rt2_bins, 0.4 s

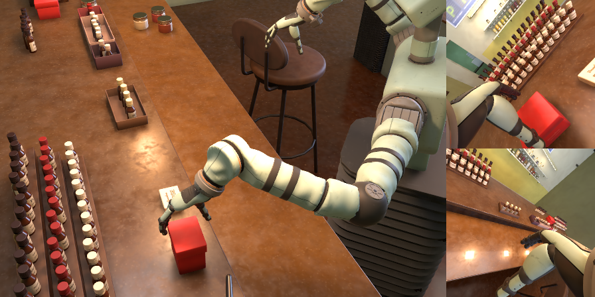R 399 74 358, 0 0 -100, 100 0 0, 81, tips 13 -10 103, 18 89 104, 3 90 105. L 421 664 216, -1 0 -100, -75 -66 1, 81, tips 13 10 103, 18 -89 104, 3 -89 105. Camera 85 1223 986, 31 -69 -65, -92 -40 0

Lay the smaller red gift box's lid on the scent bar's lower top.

0 128 128 128 128 128 128 0 128 128 128 128 128 128 128 128 128 128 130 128 128 127 130 0 128 128 128 128 128 128 128 128 128
